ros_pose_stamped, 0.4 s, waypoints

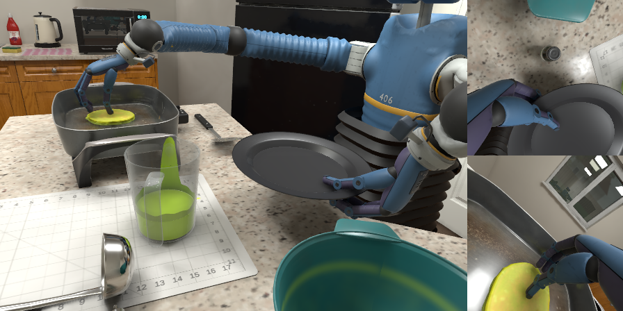R 1036 -102 92, 21 0 -98, 98 0 21, 36, tips 14 16 144, 23 67 142, 6 67 142, -10 68 137. L 672 443 93, 35 -86 -36, 6 -36 93, 3, tips 15 -36 145, 23 -55 142, 6 -54 142, -11 -55 138. Camera 1023 836 371, -35 -84 -42, -93 36 4
right_pose: {position: {x: 1.0357, y: -0.1016, z: 0.0921}, orientation: {x: 0.702, y: 0.704, z: 0.074, w: 0.074}}
right_gripper: {position: 0.0357}
right_thumb: {thumb_x: 0.0142, thumb_y: 0.0160, thumb_z: 0.1445}
right_index: {index_x: 0.0227, index_y: 0.0668, index_z: 0.1424}
right_middle: {middle_x: 0.0058, middle_y: 0.0667, middle_z: 0.1423}
right_ring: {ring_x: -0.0104, ring_y: 0.0676, ring_z: 0.1374}
left_pose: {position: {x: 0.6724, y: 0.4433, z: 0.0929}, orientation: {x: 0.814, y: 0.124, z: 0.133, w: 0.551}}
left_gripper: {position: 0.0033}
left_thumb: {thumb_x: 0.0149, thumb_y: -0.0361, thumb_z: 0.1450}
left_index: {index_x: 0.0228, index_y: -0.0548, index_z: 0.1420}
left_middle: {middle_x: 0.0063, middle_y: -0.0542, middle_z: 0.1421}
left_ring: {ring_x: -0.0106, ring_y: -0.0553, ring_z: 0.1379}

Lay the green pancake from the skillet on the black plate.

right_pose: {position: {x: 1.0349, y: -0.1020, z: 0.0873}, orientation: {x: 0.702, y: 0.705, z: 0.073, w: 0.073}}
right_gripper: {position: 0.0360}
right_thumb: {thumb_x: 0.0153, thumb_y: 0.0158, thumb_z: 0.1444}
right_index: {index_x: 0.0233, index_y: 0.0665, index_z: 0.1428}
right_middle: {middle_x: 0.0058, middle_y: 0.0669, middle_z: 0.1424}
right_ring: {ring_x: -0.0104, ring_y: 0.0680, ring_z: 0.1374}
left_pose: {position: {x: 0.6723, y: 0.4433, z: 0.0940}, orientation: {x: 0.811, y: 0.124, z: 0.134, w: 0.556}}
left_gripper: {position: 0.0000}
left_thumb: {thumb_x: 0.0155, thumb_y: -0.0511, thumb_z: 0.1428}
left_index: {index_x: 0.0200, index_y: -0.0375, index_z: 0.1342}
left_middle: {middle_x: 0.0053, middle_y: -0.0443, middle_z: 0.1373}
left_ring: {ring_x: -0.0105, ring_y: -0.0511, ring_z: 0.1369}
